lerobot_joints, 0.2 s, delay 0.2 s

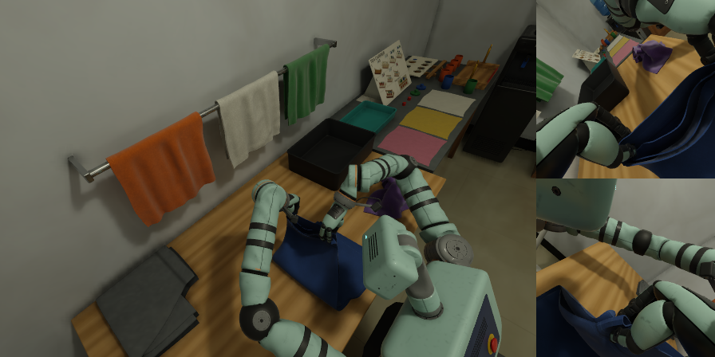R joints 135 67 -56 113 141 -76 26, 475 -5 953, 2 16 -99, 15 98 16, 3, tips 12 26 104, 18 40 105, 4 42 107. L joints 140 50 -67 74 148 -95 11, 613 -5 955, -1 1 -100, -17 98 1, 0, tips 10 -36 103, 17 -45 105, 4 -49 104. Torso joints 4. Base. Camera 251 417 1644, 54 -50 -68, -73 -67 -9
{"right_j1.pos": 134.9, "right_j2.pos": 67.3, "right_j3.pos": -56.3, "right_j4.pos": 113.1, "right_j5.pos": 140.8, "right_j6.pos": -76.0, "right_j7.pos": 25.7, "right_grip.pos": 4, "right_thumb_x.pos": 11.6, "right_thumb_y.pos": 25.7, "right_thumb_z.pos": 104.3, "right_index_x.pos": 18.1, "right_index_y.pos": 40.3, "right_index_z.pos": 104.9, "right_middle_x.pos": 4.3, "right_middle_y.pos": 42.4, "right_middle_z.pos": 107.0, "left_j1.pos": 140.1, "left_j2.pos": 50.0, "left_j3.pos": -66.9, "left_j4.pos": 73.7, "left_j5.pos": 148.3, "left_j6.pos": -95.4, "left_j7.pos": 11.0, "left_grip.pos": 0, "left_thumb_x.pos": 9.5, "left_thumb_y.pos": -35.7, "left_thumb_z.pos": 103.1, "left_index_x.pos": 16.8, "left_index_y.pos": -45.4, "left_index_z.pos": 104.8, "left_middle_x.pos": 4.0, "left_middle_y.pos": -48.7, "left_middle_z.pos": 104.3, "t1.pos": 4.3, "forward.pos": 0.0, "left.pos": 0.0, "turn_left.pos": 0.0}

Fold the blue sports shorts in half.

{"right_j1.pos": 127.1, "right_j2.pos": 79.5, "right_j3.pos": -53.5, "right_j4.pos": 120.3, "right_j5.pos": 143.9, "right_j6.pos": -72.4, "right_j7.pos": 17.8, "right_grip.pos": 0, "right_thumb_x.pos": 16.9, "right_thumb_y.pos": 58.3, "right_thumb_z.pos": 89.2, "right_index_x.pos": 14.5, "right_index_y.pos": 19.0, "right_index_z.pos": 92.5, "right_middle_x.pos": 4.5, "right_middle_y.pos": 29.1, "right_middle_z.pos": 99.2, "left_j1.pos": 140.0, "left_j2.pos": 42.8, "left_j3.pos": -69.5, "left_j4.pos": 71.7, "left_j5.pos": 142.9, "left_j6.pos": -88.3, "left_j7.pos": 10.6, "left_grip.pos": 0, "left_thumb_x.pos": 16.6, "left_thumb_y.pos": -61.9, "left_thumb_z.pos": 89.1, "left_index_x.pos": 16.0, "left_index_y.pos": -26.9, "left_index_z.pos": 95.5, "left_middle_x.pos": 4.2, "left_middle_y.pos": -40.6, "left_middle_z.pos": 100.7, "t1.pos": 4.2, "forward.pos": 0.2, "left.pos": 0.0, "turn_left.pos": 0.0}
